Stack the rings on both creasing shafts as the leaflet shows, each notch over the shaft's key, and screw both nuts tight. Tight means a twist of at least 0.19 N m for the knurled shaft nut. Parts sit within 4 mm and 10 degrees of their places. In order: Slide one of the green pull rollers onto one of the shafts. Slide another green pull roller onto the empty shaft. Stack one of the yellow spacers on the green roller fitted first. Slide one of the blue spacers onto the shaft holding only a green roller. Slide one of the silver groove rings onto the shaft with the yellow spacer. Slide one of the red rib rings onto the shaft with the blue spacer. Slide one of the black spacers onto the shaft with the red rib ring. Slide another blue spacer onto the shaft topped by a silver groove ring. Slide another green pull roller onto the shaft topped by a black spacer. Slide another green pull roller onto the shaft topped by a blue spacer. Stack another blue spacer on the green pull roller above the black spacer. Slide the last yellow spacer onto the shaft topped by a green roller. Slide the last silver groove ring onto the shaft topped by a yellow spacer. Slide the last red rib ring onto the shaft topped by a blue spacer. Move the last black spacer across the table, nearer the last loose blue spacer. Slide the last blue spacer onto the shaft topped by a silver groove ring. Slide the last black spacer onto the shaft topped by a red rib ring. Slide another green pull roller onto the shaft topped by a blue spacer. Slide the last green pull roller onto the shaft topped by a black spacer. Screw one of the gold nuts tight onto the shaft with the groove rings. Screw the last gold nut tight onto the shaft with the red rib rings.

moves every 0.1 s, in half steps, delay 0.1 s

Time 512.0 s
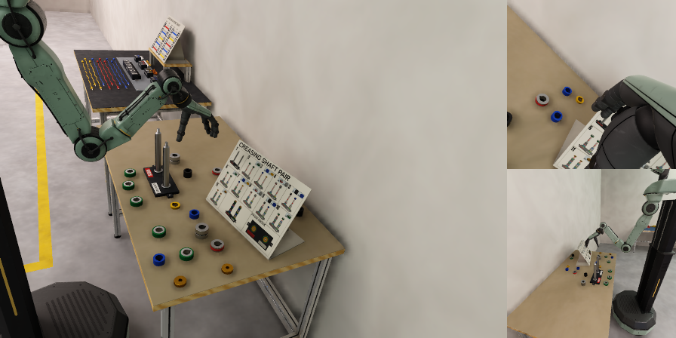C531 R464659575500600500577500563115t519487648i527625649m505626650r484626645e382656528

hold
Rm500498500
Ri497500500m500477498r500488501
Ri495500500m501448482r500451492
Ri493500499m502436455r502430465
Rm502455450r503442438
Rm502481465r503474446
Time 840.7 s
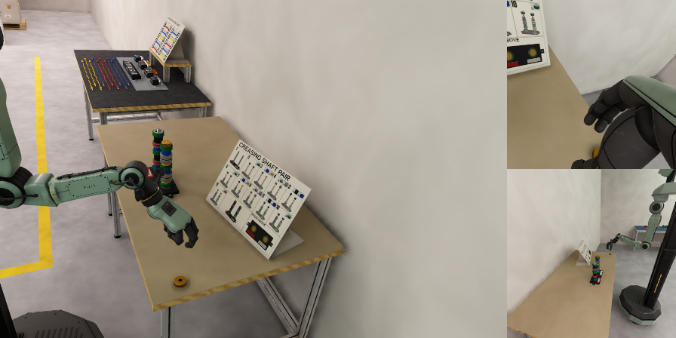C531 R468707471506599513589501454053t520520649i531592650m508592650r487548579e352662465

R521546434481502508500
R514540461487502505500
R508532483
R505516494496500500500
hold
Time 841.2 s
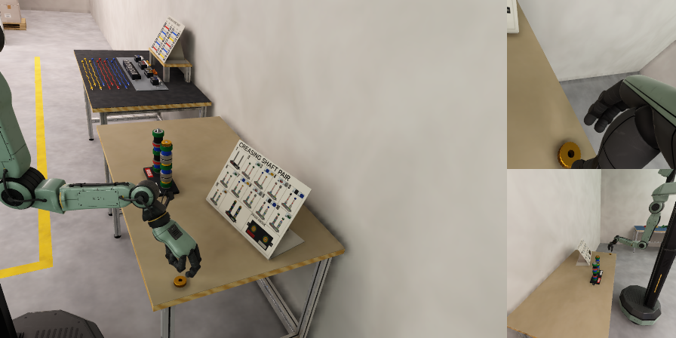C531 R472717458500600501588501452053t520520649i531592650m508592650r487548579e357662465

hold
hold
R498520500
R498540500
R498552502
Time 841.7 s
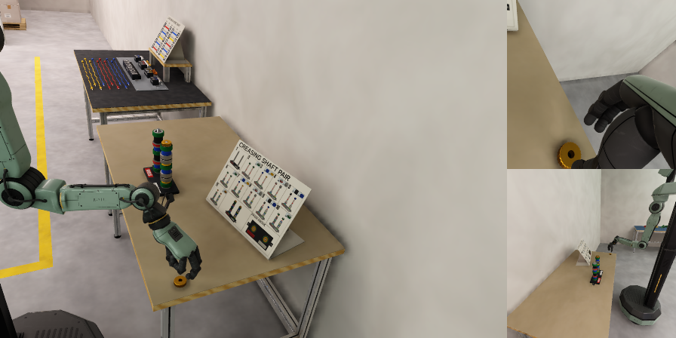C531 R472720458500600500588500452053t520520649i531592650m508592650r487548579e357662465

R500552502
R500540500
R500524500
R498512500
R498506500
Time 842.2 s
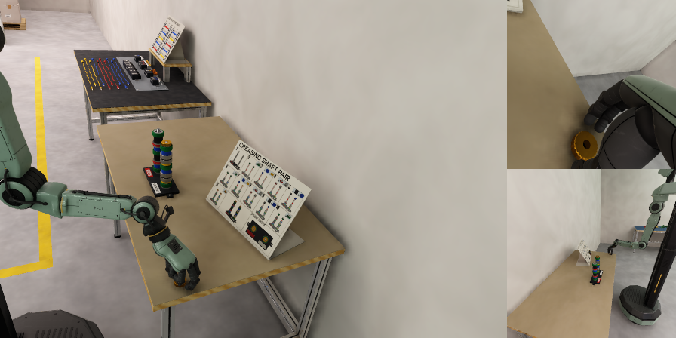C531 R472731458500600500588500452053t520520649i531592650m508592650r487548579e358662465

hold
hold
R500502500t500502500i500498500m500498500
R500504500t500505500i500494500m500495500
Rm500495500
Rt500505500i500494500m500495500
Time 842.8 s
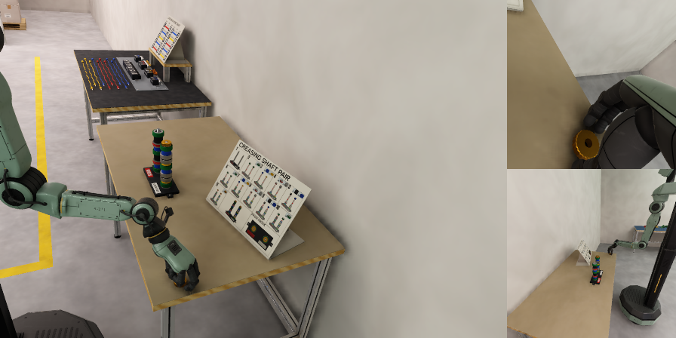C531 R472731458500600500588500452046t520522649i531587650m508588650r487548579e358662465

Rt500505500i500494500m500495500
Ri500494500m500495500
Rt500505500i500494500m500495500
Rt500506500i500494500m500495500
Rt500506500i500498500m500495500
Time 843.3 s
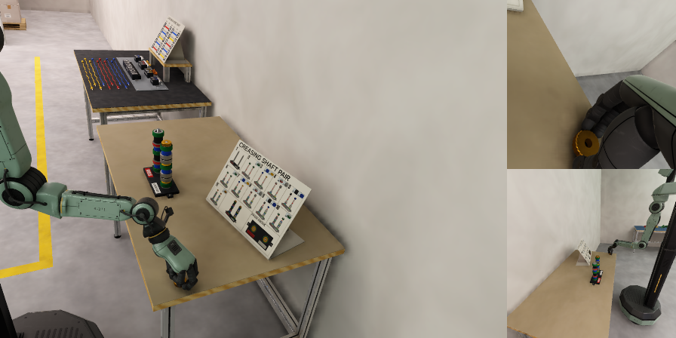C531 R472731458500600500588500452035t520526649i531580651m508580650r487548579e358662465

Rt500503499i500497499m500499499
Rt500508498i499495498m500498498r500500499
Rt501514497i499492498m500495498r500500496
Rt501518496i499491498m499493498
Rr500500496
R500500500r500500497
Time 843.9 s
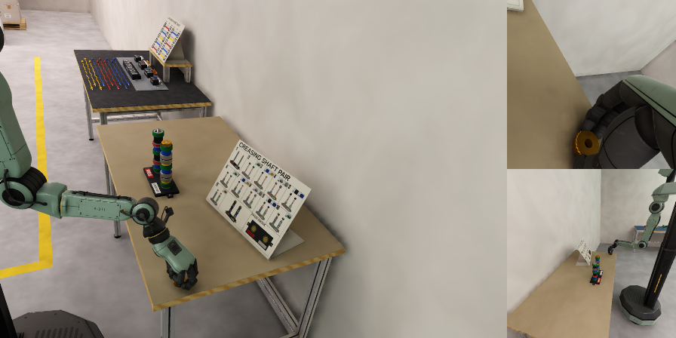C531 R472731458500600500588500452032t520528649i531579650m508579649r487548576e358662465

R500480504r500500497
R497456512500496500500r500501497
R492440537502482500500
R483436565502468500500m500493498r500501497
R477442590504458498500
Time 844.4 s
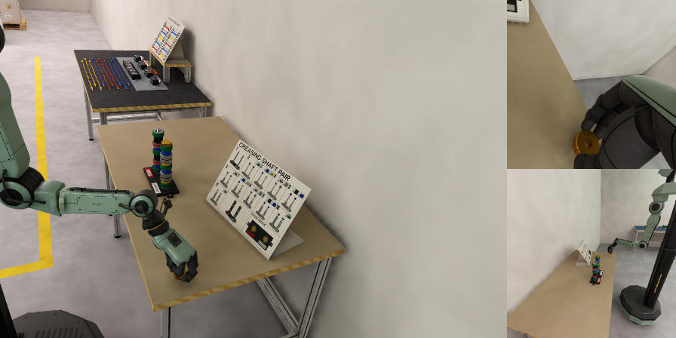C531 R470722464500600501592500460032t519528648i531579650m508580650r487549571e354662466

R475452604506452499500i499491498r500501497
R474456610508448501500
R474456610508446501500
R474454610508446501500r500502499
R474454610508446503500
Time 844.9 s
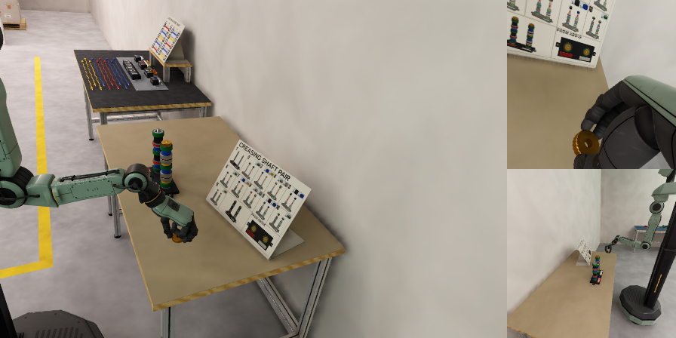C531 R463708492500600505600500506032t519528648i531579650m508580650r487550568e350663466

R476452612508446503500
R476450610506448503500
R477448608504446502500
R477442608504446502500
R477438606504448502500
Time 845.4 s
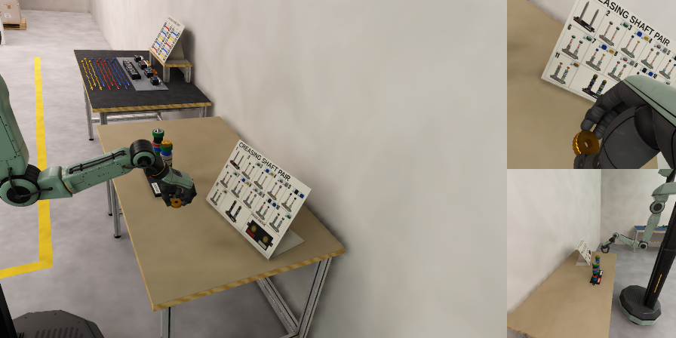C531 R456695523495600507584500554032t519528648i531579650m508580650r487552567e360662470

R477438604504446502500
R477438604504446502500
R477438604502446500500
R473442608500444500500
R470446610500444500500
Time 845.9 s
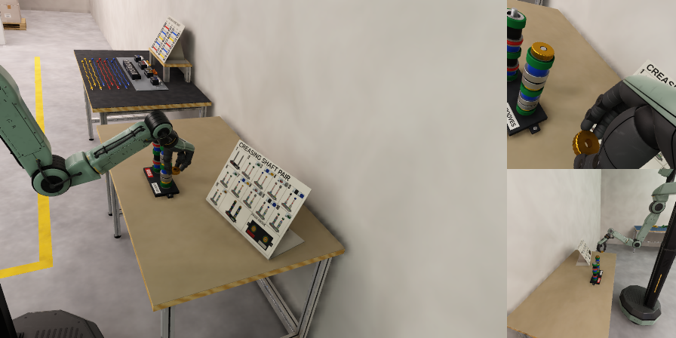C531 R449678551492600504547500588032t519528648i531579650m508580650r487552567e377656483

R466454611500444498500
R464460613502444498500
R462468615502442498500
R460476614502442496500
R458484616502444496500t502516497i498490497m500493497
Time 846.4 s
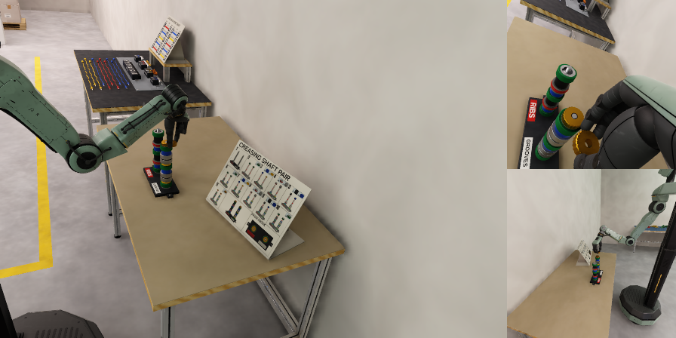C531 R439668582494600499494501600032t519528648i531579650m508580650r487552567e390644504

R456490614502446496500
R459494602504450496500
R462498591504456496500
R465502581504460496500
R470504571504464496500
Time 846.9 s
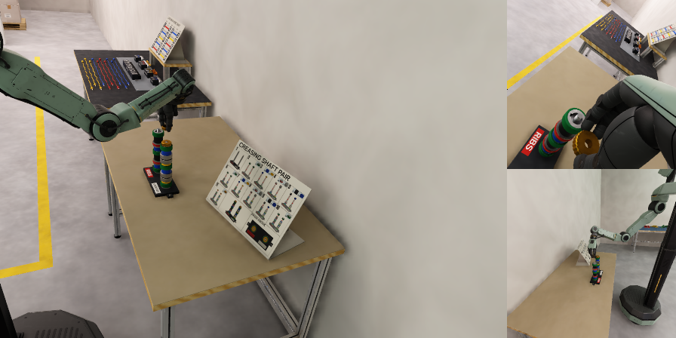C531 R428667610498600498449501586032t519528649i531578650m508579649r487552567e395626525

R473504564504468498500
R481502550502476498500
R487502533502486498500
R492500515
R498498504502498500500
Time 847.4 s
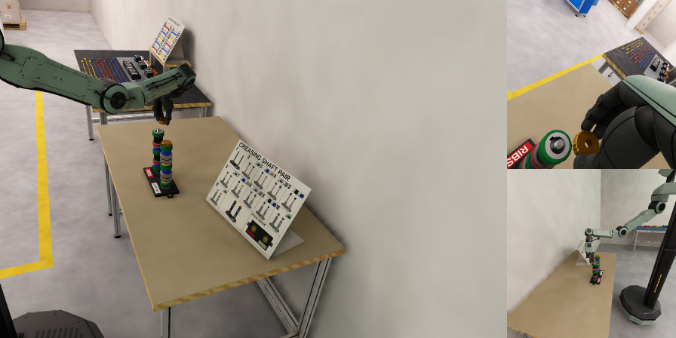C531 R422668623500600499431501572032t519528649i531578650m508579649r487552567e397613536

hold
hold
R493504485502500500500
R485508470
R483512466
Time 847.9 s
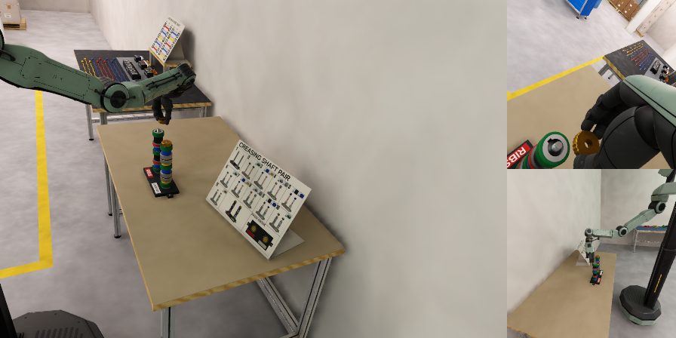C531 R421669622500600500430500571032t519528649i531578650m508579649r487552567e395619533

R485512472
R490512483500500500500
R495510491
R498508496
R500506500
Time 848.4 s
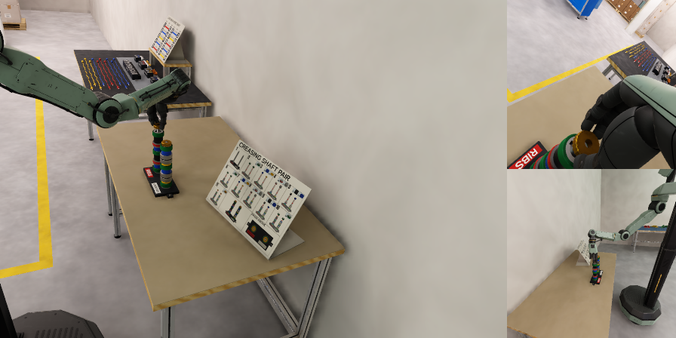C531 R418672616500600501430499572032t519528649i531578650m508579649r487552567e393625529

R500508500
R500508500
R500508500
R500506500500504500500
R500504500500524500500
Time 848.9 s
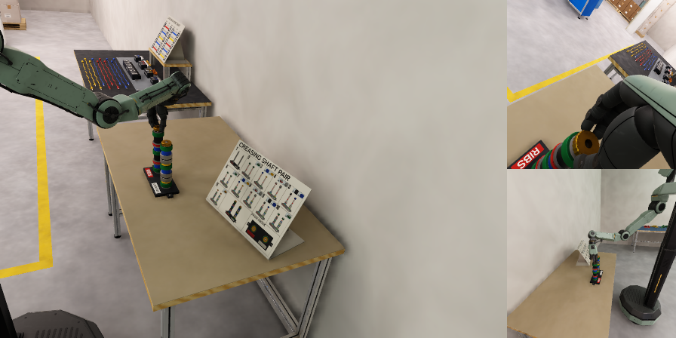C531 R419674616500600501430500572032t520527649i531578650m508579649r487552567e393625529

R500504500500546500500
R500504500500556500500
R502504500500560500500
R502504500500560500500
R500504500500556500500
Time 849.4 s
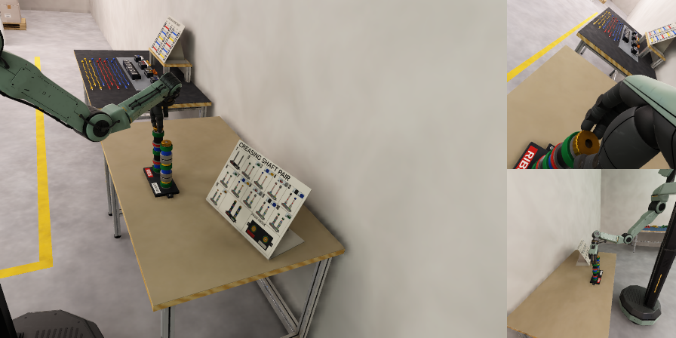C531 R419674617500600500469500595032t519527649i531578650m508579649r487552567e384638520

R502504500500548500500
R502504498500538500500
R500504498500522498500t504517497
hold
hold
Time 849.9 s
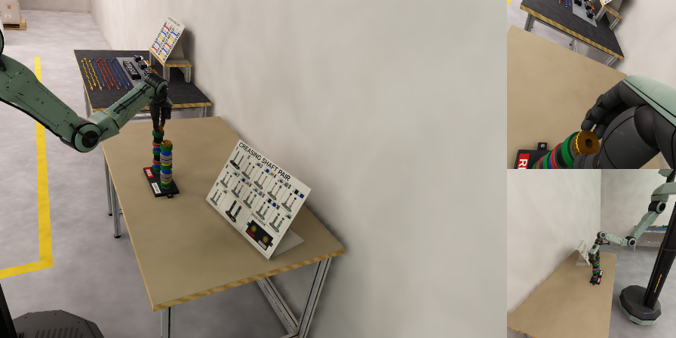C531 R419674617500600501503499600032t519528649i531578650m508579649r487552567e379642516

Rt502513498i499493499m500495499
R500502500t500504499i500498499m500498499
Rt499500500i500500499m500501500
Rt500499500i500500499
Rt500499500i500501500m500501500
Rt500499500m500501500
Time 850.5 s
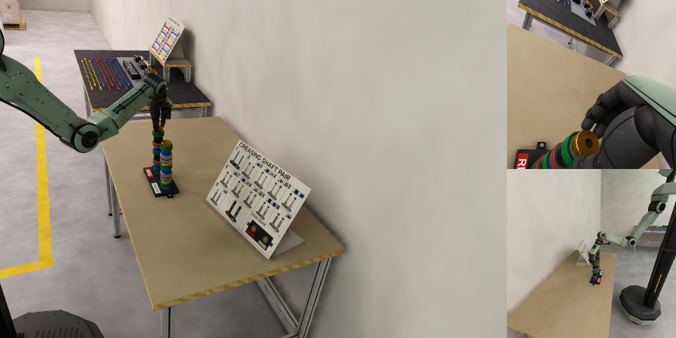C531 R419674617500600500503500600036t519525649i531580650m508581649r487552567e379642516

Rt500497500i500503501m500503500
R501502512t500494500i499509500m500507500r500498503
R501504530t500493500i499511500m500510500r500497507
R492502533t500496500r500497508
R477502526t500503499i500503500r500498507
R473502523t502509499r500499505
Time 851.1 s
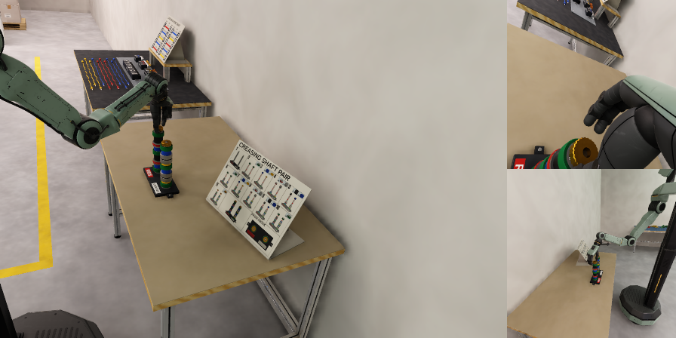C531 R418675621500600500503500600063t517509649i530592650m508591649r487549575e379640520

R479502528t503514500r500500504
R497500530t501516500
R515500530t499517499
R530500521t495515499
R539500510t492509499
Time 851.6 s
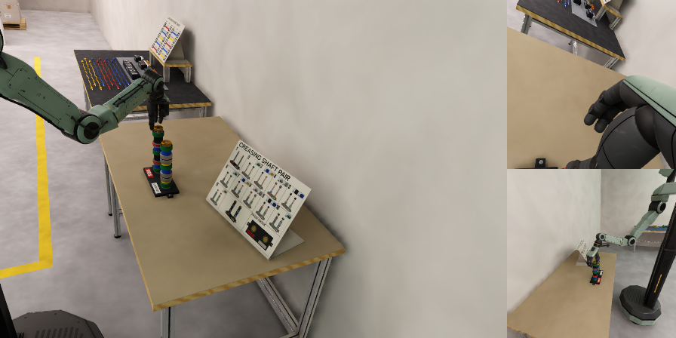C531 R415675628500600500503500600051t528522649i530592650m508592649r487548580e379636525

R545500497t489503499
R542502480t488496500
R529504471t490489501
R511506467t493484502
R491504469t497483502
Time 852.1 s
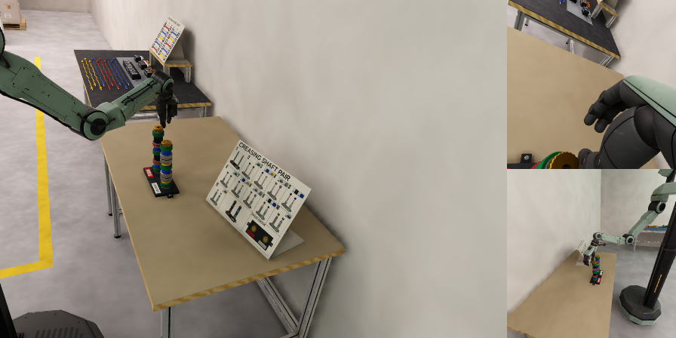C531 R424675626500600501503499600040t514533646i530592650m508592649r487548580e383636523

R474504475t502484502
R465502486t505488501
R460502498t508493501
R463502510t511500501
R468500521t512506501
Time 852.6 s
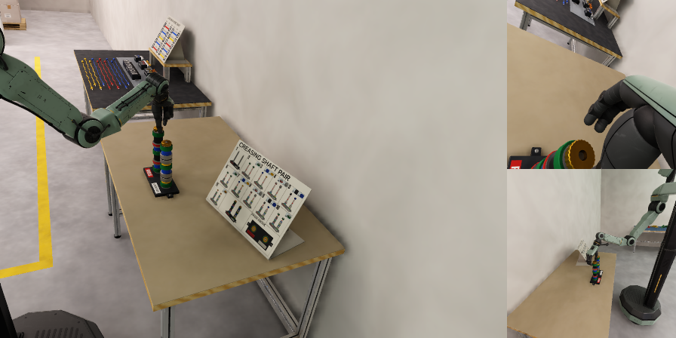C531 R418676622501600500502500600065t511508648i530592650m508592649r487548580e378640520

R481500528t510511501
R503500530t506514500
R520500524t502515500
R533500515t497515499
R540500504t495510499
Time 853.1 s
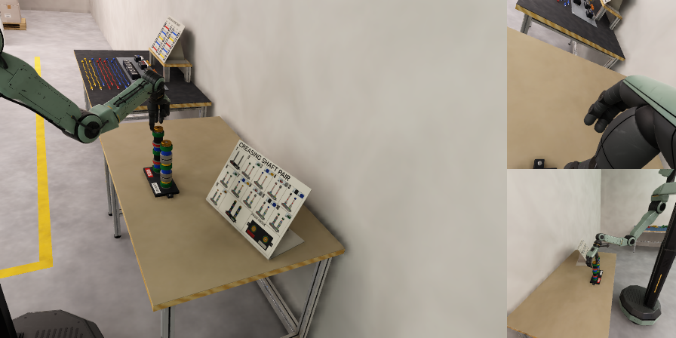C531 R416676628500600500503500600056t531516649i530592650m508592649r487548580e379636525

R545500495t492508500
R544500482t487501501
R531504469t486492502
R512508463t484484502
R492508463t485478502
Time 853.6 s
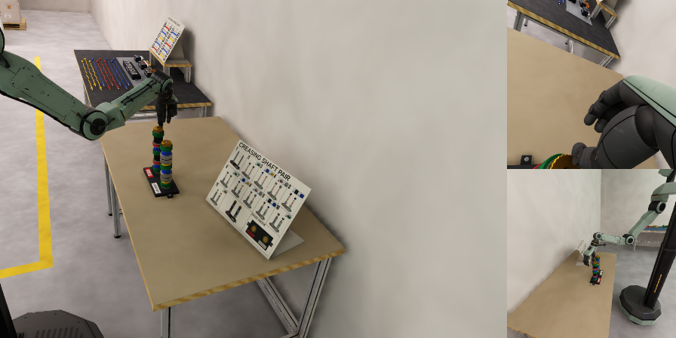C531 R424675626501600501503499600033t522540646i530592650m508592649r487548580e383636523

R471508471t492474502
R459506486t499479501
R458502502t503488501
R462500514t507496501
R473500523t510503501
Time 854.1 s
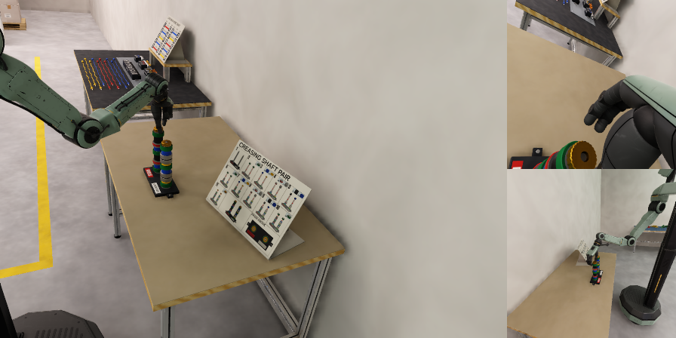C531 R417676622501600500503500600066t506506647i530592650m508592649r487548580e378640520

R487500527t513510502
R505500529t511516501
R523500527t506520500
R536500518t500522500
R546500505t495520499
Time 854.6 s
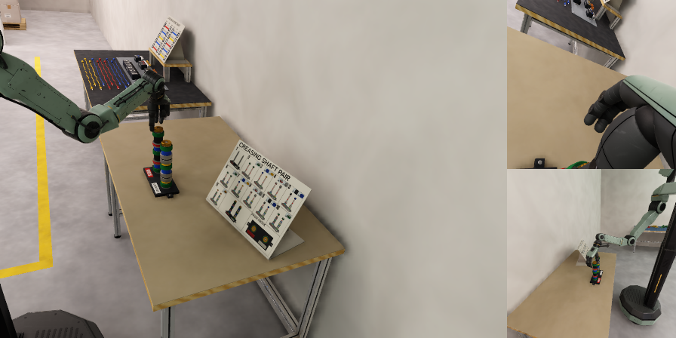C531 R416676628500600500503500600060t531513649i530592650m508592649r487548580e380636525

R545500491t488514499
R542500478t483506500
R526502466500498500500t483494501
R506506462t487486502
R483506470t492481502
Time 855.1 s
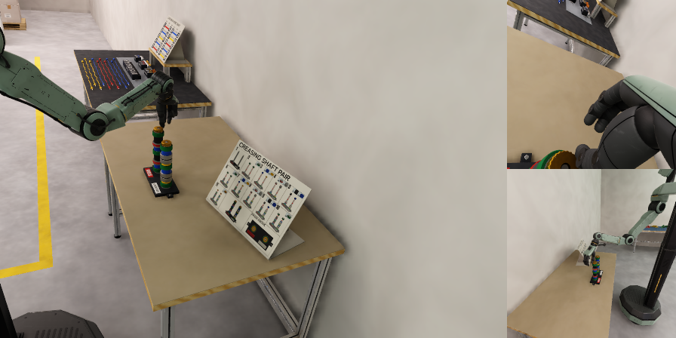C531 R424675625500600501504499600034t518538646i530592650m508592649r487548580e383637522

R466504480t498480502
R466504476t502484502
R477502465t506490502
R489500469t509497501
R498500484t508504501
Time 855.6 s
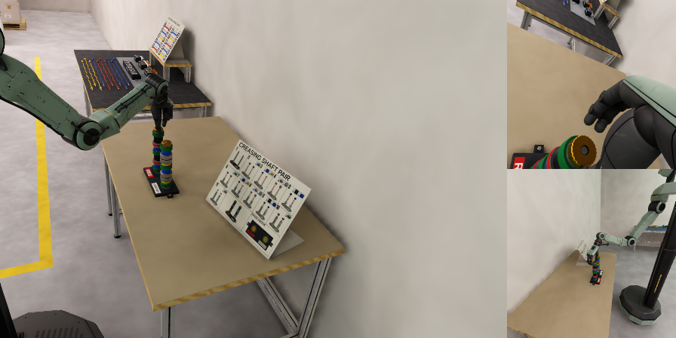C531 R419676618500600501503499600059t512513648i530592650m508592649r487548580e378643516

R503500494t506507500
hold
hold
hold
R498500520500490500500
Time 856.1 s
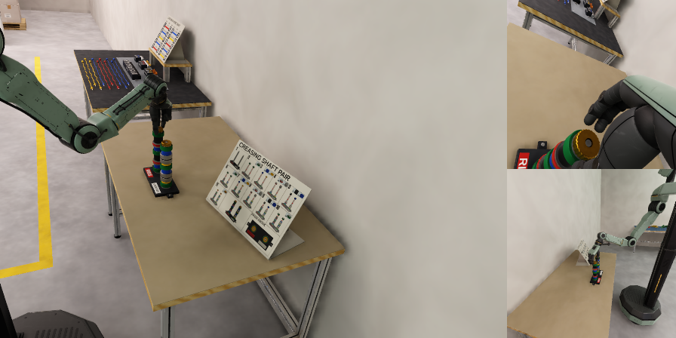C531 R419676616500600500503500600053t519520649i530592650m508592649r487548580e378643516

R496500536500480500500
R485498531500478500500
R472500517502478500500t500507500
R468500515502478500500t501512500
R472498519502478500500t502516500
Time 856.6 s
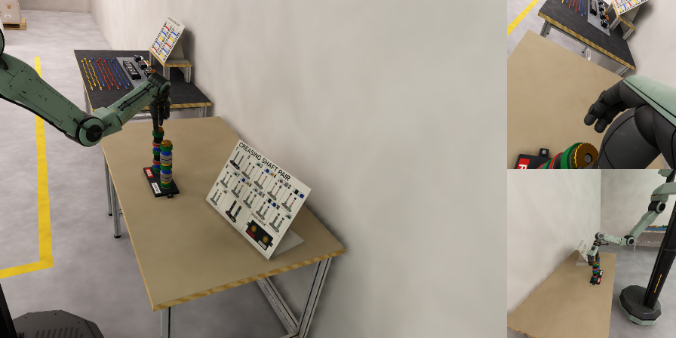C531 R415676621500600500485500599063t519509649i530592650m508592649r487548580e380638521

R483498524502478500500t500518499
R499500526500478500500t498518499
R514500524500478500500t494514498
R522498518502478500500t492507499
R527498509502476500500t490501499
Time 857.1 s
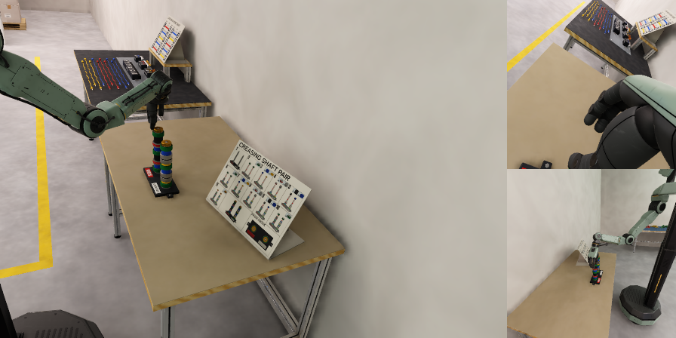C531 R412676627500600500465500594041t525531648i530592650m508592649r487548580e385630528

R528500501500476500500t492495500
R527502493500478500500t493490501
R520502484502478500500t496487502
R509502475500478500500t498485502
R501502468500478500500t501485502
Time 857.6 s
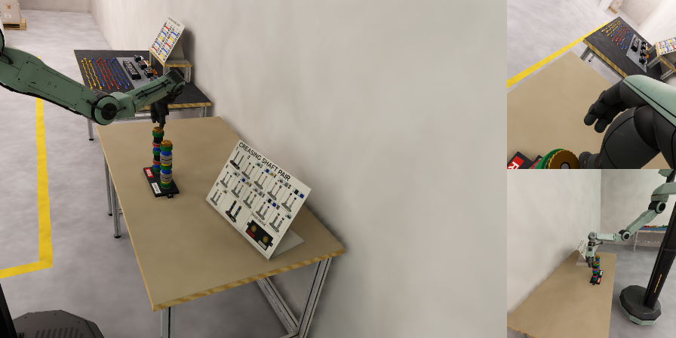C531 R418675627500600501446499584042t514530647i530592650m508592649r487548580e391623532

R490502465500478500500t505486501
R482504464498480500500t508490501
R494504463498488500500t511495501
R512500465t511501501
R514500477500500502500t506505500
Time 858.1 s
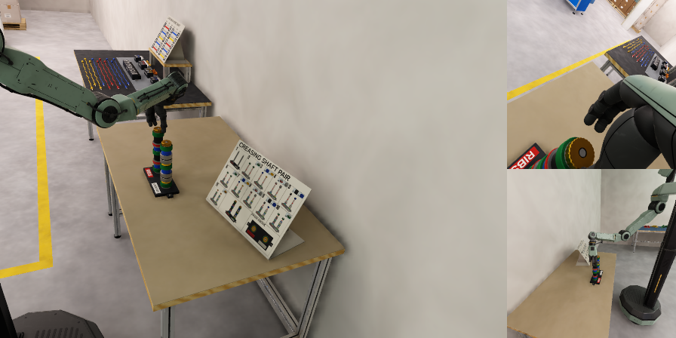C531 R417676618501600501433500574060t518513649i530592650m508592649r487548580e392626528

R509502493t500506500
Rt498506500
hold
Rt499501500i500498500m500499500
Rt500503500i500495500m500496500
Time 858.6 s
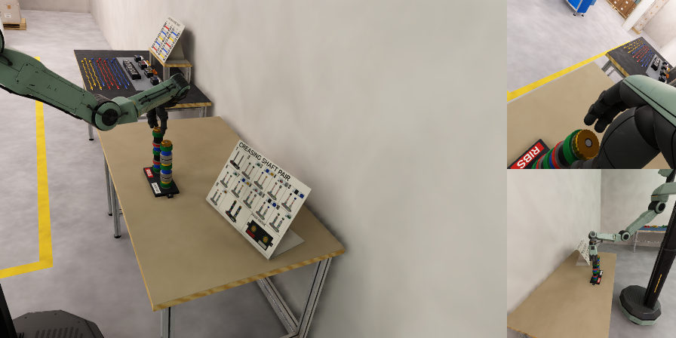C531 R419676616500600501433499574052t520520649i530591650m508592649r487548580e392626528

Rt500505500i500495500
R500502500i500495500m500496500
R500504500t500505500i500495500m500496501
Rt500505500i500495500m500496501
Rt500505500i500495500m500495500
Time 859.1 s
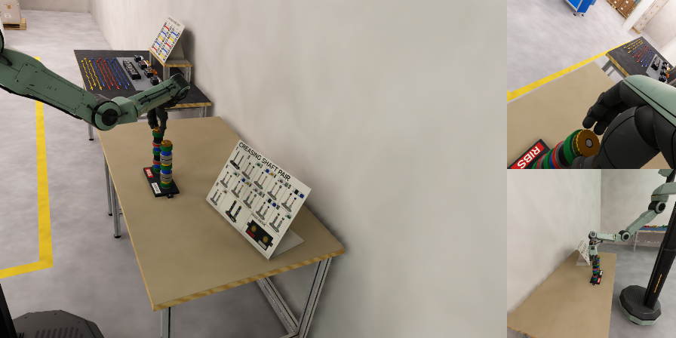C531 R419676616500600501433499574040t520526649i530583650m508586650r487548580e392626528

Rt499500500i500495500m500494500
R500498500500504500500t500499500i500495500m500494500
R500500500500528500500t500502500i500499500m500499500
R500500500500554500500t501514497i499495498m500496497r500500499
R500500498500566500500t502525494i499491497m500492496r500500496
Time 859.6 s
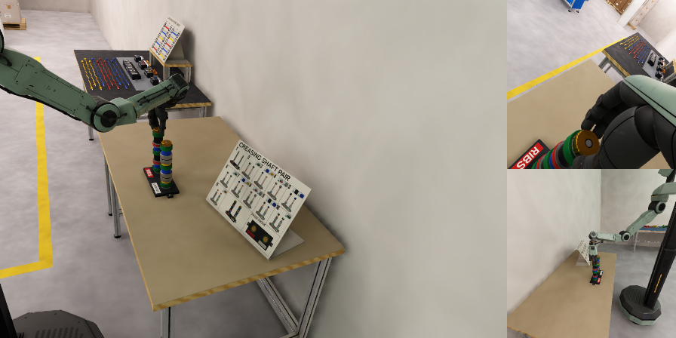C531 R419676617500600500444500583035t519526649i531579650m508581650r487548580e388632524

R500500498500570500500t504531491i498486496m499487495
R502500500500570500500t504529492r500500496
R502500500500568498500t506529492i498486496m499483494r500500497
R502498500500556498500r500500497
R502498500500540500500r500501497
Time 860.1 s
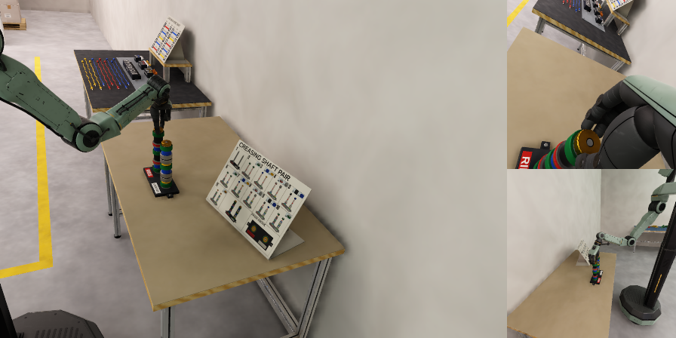C531 R419676616500600501506499600032t518529649i531579650m508582650r487549574e377644515

R502500500498532500500
R502500500498530500500r500501497
R502500500498532498500
R502500498498532498500t507529491r500501497
R502498498500532500500
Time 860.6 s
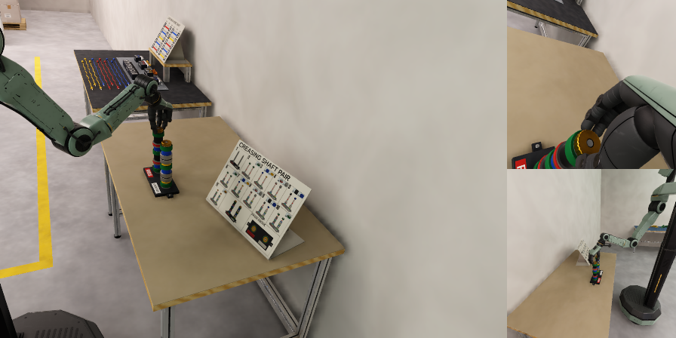C531 R419676616500600501536499593032t517529649i531578650m509582651r487550570e372646514

R502498500500532500500
R502500498498532500500t509529491r500501499
R502500498498532500500
R502500498498532500500
R502500498498532502500
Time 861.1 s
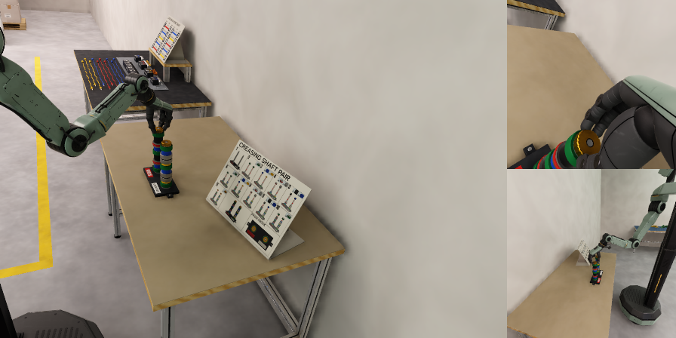C531 R419676617501600501562499579032t516529649i532578650m509582651r487551567e369647515

R502500498498532502500t512530491
R502500498498532500500
R500498500498532500500t514530491m498483493
R500498500498534502500
R500500500500534502500
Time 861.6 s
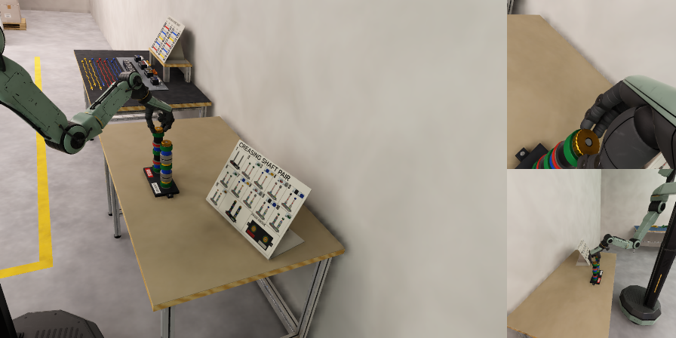C531 R419676616500600501582499558031t515529648i532578650m508581650r487551567e367645518

R500500500500532500500t515530491
R502500498498532500500
R502500496498534502500
R502500496498534502500
R502500496498534500500
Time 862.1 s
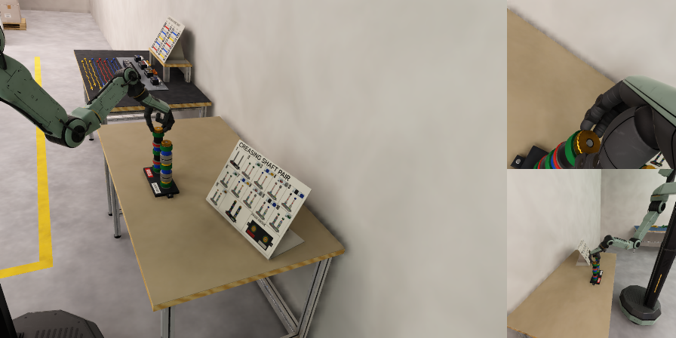C531 R419676617500600501595499531031t518529649i532577650m508583651r487551567e365642524

R502500496498534500500
R503500494500534502500
R503500490498534502500t506527492m499481492
R503500488498536502500
R501500486498534502500t497521494m499480492
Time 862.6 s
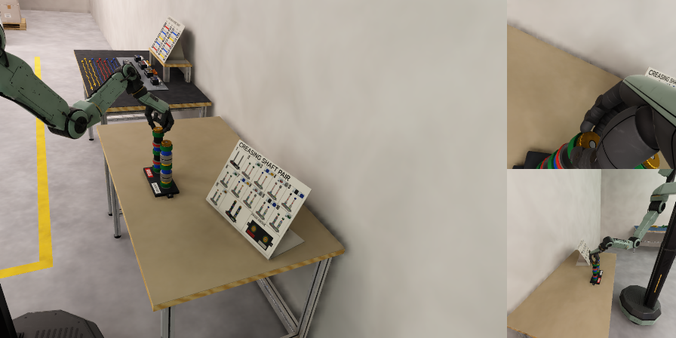C531 R419676618501600502600499503024t530536648i531574649m508583651r487551567e365636531

R500500484498534502500t496521494
R500500484498534502500
R500500484498532502500t495524492m499485494
R500500484496522504500
hold
